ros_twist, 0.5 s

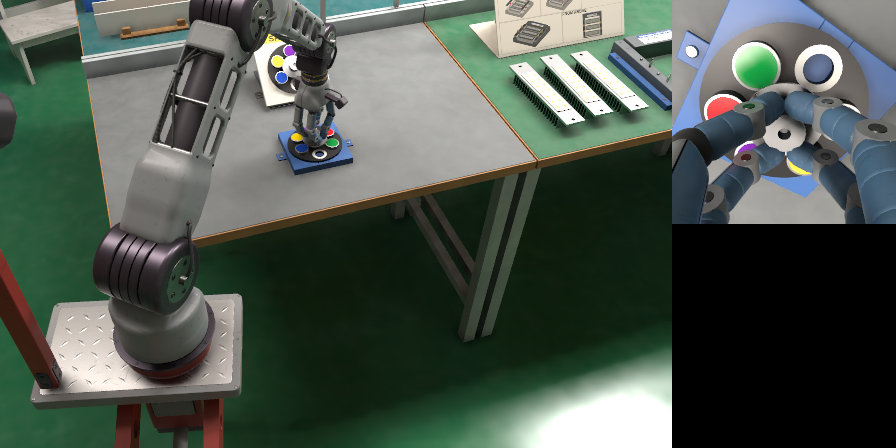R 860 -295 55, 0 0 -100, -74 67 0, 0, tips 19 -7 147, 18 8 147, -18 9 147, -18 -8 147. Base. Camera -435 -231 1084, 69 -6 -72, -8 -100 1

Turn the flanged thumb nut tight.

twist: {linear: {x: 0.000, y: 0.000, z: -0.002}, angular: {x: 0.00, y: 0.00, z: -2.15}}
gripper: {position: 0.000}
thumb: {thumb_x: 0.000, thumb_y: 0.021, thumb_z: -0.010}
index: {index_x: 0.000, index_y: -0.030, index_z: -0.015}
middle: {middle_x: 0.000, middle_y: -0.030, middle_z: -0.014}
ring: {ring_x: 0.000, ring_y: 0.030, ring_z: -0.015}
cmd_vel: {linear: {x: 0.000, y: 0.000}, angular: {z: 0.000}}
